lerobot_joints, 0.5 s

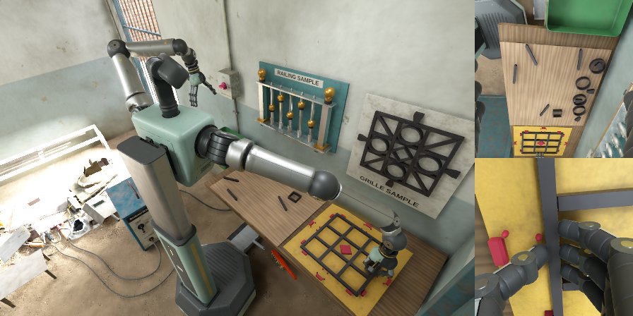R joints 55 76 -114 38 -39 36 -5, 261 -812 25, 1 1 -100, 23 97 1, 7, tips 0 -13 144, 23 12 146, 0 12 146, -23 11 147. L joints -17 135 39 119 -63 45 -34, 444 244 488, 5 -17 -98, 98 -17 8, 126, tips 0 76 145, 23 -74 147, 0 -74 147, -23 -74 147. Torso joints 840. Base. Camera -403 -732 1058, 57 53 -63, 61 -78 -10
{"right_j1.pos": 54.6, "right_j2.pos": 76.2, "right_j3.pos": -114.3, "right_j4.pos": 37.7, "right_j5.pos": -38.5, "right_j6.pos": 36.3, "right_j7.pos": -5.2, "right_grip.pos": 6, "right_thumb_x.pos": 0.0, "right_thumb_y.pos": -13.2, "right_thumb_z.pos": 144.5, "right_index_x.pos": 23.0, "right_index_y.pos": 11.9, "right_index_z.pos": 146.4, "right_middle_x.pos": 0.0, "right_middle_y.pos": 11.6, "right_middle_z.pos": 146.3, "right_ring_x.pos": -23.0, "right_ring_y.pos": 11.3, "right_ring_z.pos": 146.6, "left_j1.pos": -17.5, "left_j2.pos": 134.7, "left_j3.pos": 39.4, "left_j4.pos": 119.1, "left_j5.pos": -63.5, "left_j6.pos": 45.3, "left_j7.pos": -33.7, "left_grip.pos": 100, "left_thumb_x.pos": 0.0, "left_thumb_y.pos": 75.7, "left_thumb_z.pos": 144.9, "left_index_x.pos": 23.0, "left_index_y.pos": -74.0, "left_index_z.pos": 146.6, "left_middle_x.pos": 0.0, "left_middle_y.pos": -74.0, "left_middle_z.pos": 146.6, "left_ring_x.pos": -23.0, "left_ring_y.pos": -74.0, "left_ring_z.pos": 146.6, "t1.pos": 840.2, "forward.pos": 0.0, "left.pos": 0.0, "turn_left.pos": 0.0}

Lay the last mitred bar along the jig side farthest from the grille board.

{"right_j1.pos": 53.8, "right_j2.pos": 75.7, "right_j3.pos": -114.2, "right_j4.pos": 37.0, "right_j5.pos": -38.0, "right_j6.pos": 36.8, "right_j7.pos": -4.8, "right_grip.pos": 0, "right_thumb_x.pos": 0.0, "right_thumb_y.pos": -1.5, "right_thumb_z.pos": 138.7, "right_index_x.pos": 23.0, "right_index_y.pos": 5.6, "right_index_z.pos": 143.9, "right_middle_x.pos": 0.0, "right_middle_y.pos": 5.6, "right_middle_z.pos": 143.9, "right_ring_x.pos": -23.0, "right_ring_y.pos": 3.3, "right_ring_z.pos": 142.6, "left_j1.pos": -17.5, "left_j2.pos": 134.8, "left_j3.pos": 39.5, "left_j4.pos": 119.1, "left_j5.pos": -63.4, "left_j6.pos": 45.3, "left_j7.pos": -33.7, "left_grip.pos": 100, "left_thumb_x.pos": 0.0, "left_thumb_y.pos": 75.7, "left_thumb_z.pos": 144.9, "left_index_x.pos": 23.0, "left_index_y.pos": -74.0, "left_index_z.pos": 146.6, "left_middle_x.pos": 0.0, "left_middle_y.pos": -74.0, "left_middle_z.pos": 146.6, "left_ring_x.pos": -23.0, "left_ring_y.pos": -74.0, "left_ring_z.pos": 146.6, "t1.pos": 840.2, "forward.pos": 0.0, "left.pos": 0.1, "turn_left.pos": 0.0}
